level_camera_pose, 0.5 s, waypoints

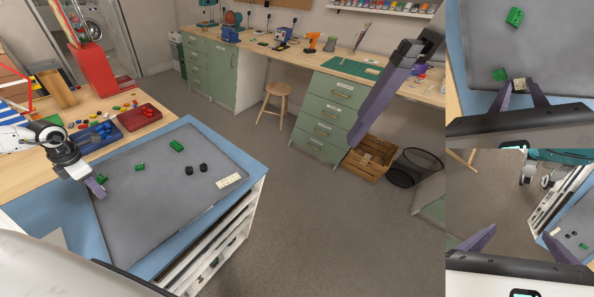R 269 181 183, 0 100 0, -94 0 34, 128. L -436 544 336, 0 100 0, 79 0 -61, 45. Base. Head 20 45. Camera 1369, 0 71 71, 100 0 0
R567545296500600500406500534128 L391636334500600500579500439045 B500500500 E500500

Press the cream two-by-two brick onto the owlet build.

L391636334500600500579500439000 E499500
